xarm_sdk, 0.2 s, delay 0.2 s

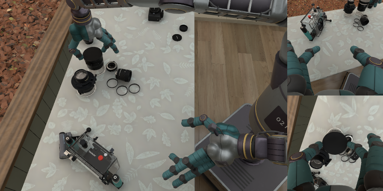R 577 -898 896, -2 -8 -100, -97 25 0, 100, tips 0 -66 232, 37 133 229, 0 62 234, -37 125 232. L 560 -226 944, 39 -71 -58, -87 -48 0, 125, tips 0 78 232, 37 -164 207, 0 -75 235, -37 -164 207. Camera 877 -60 1803, -32 -42 -85, -79 62 -1
right.set_servo_cartesian([577.2, -897.5, 895.8, 179.9, -4.7, -104.3])
right.set_gripper_position(421)
right.move_thumb(0.0, -66.1, 231.5)
right.move_index(36.8, 133.4, 229.0)
right.move_middle(0.0, 62.0, 234.3)
right.move_ring(-36.8, 125.1, 232.0)
left.set_servo_cartesian([560.0, -225.5, 943.6, -179.8, -54.2, -61.2])
left.set_gripper_position(526)
left.move_thumb(0.0, 78.1, 231.7)
left.move_index(36.8, -163.5, 207.3)
left.move_middle(0.0, -75.1, 234.7)
left.move_ring(-36.8, -163.6, 207.3)

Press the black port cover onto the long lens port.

right.set_servo_cartesian([577.4, -899.5, 888.9, 179.9, -4.7, -104.2])
right.set_gripper_position(357)
right.move_thumb(0.0, -51.0, 229.8)
right.move_index(36.9, 133.0, 229.1)
right.move_middle(0.0, 40.1, 231.5)
left.set_servo_cartesian([560.1, -225.5, 943.6, -179.8, -54.2, -61.2])
left.set_gripper_position(528)
left.move_thumb(0.0, 78.9, 231.8)
left.move_index(36.9, -163.9, 207.1)
left.move_middle(0.0, -76.0, 234.6)
left.move_ring(-36.9, -163.9, 207.1)
